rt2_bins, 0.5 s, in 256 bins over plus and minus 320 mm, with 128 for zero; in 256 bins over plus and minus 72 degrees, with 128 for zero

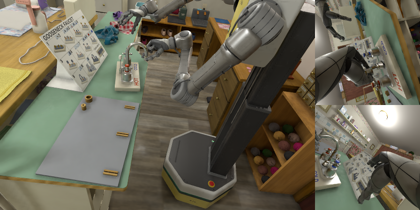R 698 -212 1031, 27 55 -79, 35 70 62, 104, tips 9 -10 133, 25 112 135, 6 113 135, -11 113 131. L 514 -1 976, 49 73 -47, -83 55 0, 13, tips 15 -29 134, 17 -67 135, 7 -49 68, -11 -47 60. Base. Camera 273 934 1479, 11 -75 -66, -96 -25 12

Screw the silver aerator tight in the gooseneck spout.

0 128 128 128 128 128 128 0 128 128 128 128 128 128 128 128 128 128 128 128 127 129 128 129 128 26 201 128 131 128 128 124 128 128 128 132 128 129 132 128 128 128
